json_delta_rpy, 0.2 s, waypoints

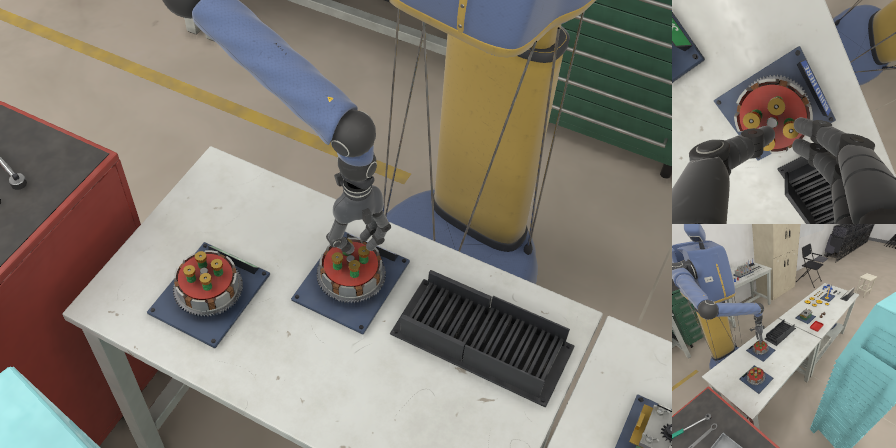R 612 113 141, 0 0 -100, -92 40 0, 23, tips 0 -24 176, 15 22 178, -15 23 178. Base. Camera 1535 888 1749, -46 -41 -79, -65 76 -3

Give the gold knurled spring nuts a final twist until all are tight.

{"arm": {"position": {"x": 4.8, "y": -3.5, "z": 1.8}, "rotation": {"roll": -0.4, "pitch": 0.2, "yaw": 24.0}, "grip": 0.16, "thumb": {"thumb_x": 0.0, "thumb_y": 0.3, "thumb_z": 0.6}, "index": {"index_x": 0.0, "index_y": 0.2, "index_z": 0.8}, "middle": {"middle_x": 0.0, "middle_y": 0.0, "middle_z": -0.2}}, "base": {"forward": 0.1, "left": 0.0, "turn_left": 0.0}}
